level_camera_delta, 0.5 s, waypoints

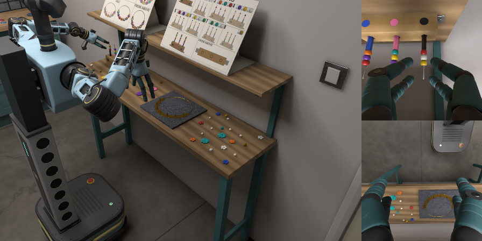R -165 635 1093, 0 100 0, -67 0 74, 112, tips 19 -66 131, 19 66 131, -19 66 131, -19 -66 131. L -492 764 1910, 62 61 49, -62 0 78, 28, tips 19 22 131, 19 -22 131, -19 -22 131, -19 21 131. Base. Camera 1706, 0 58 81, 100 -1 0

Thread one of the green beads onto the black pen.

R501500501m500500500r500500500 L468529456497566505501t500500500i500500500m500500500r500500500 B500500500
